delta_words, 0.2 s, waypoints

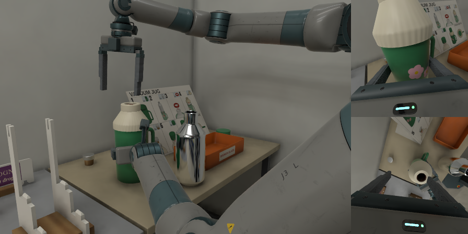R -182 90 859, -7 100 2, 90 8 -43, 126. L -150 296 851, -32 24 92, 95 0 32, 109. Camera 387, 0 21 98, 100 0 0

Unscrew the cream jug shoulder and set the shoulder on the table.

R right 39 down 6 near 27 tipnear 2 cw 12 tipright 4 L right 0 tipaway 0 close 10
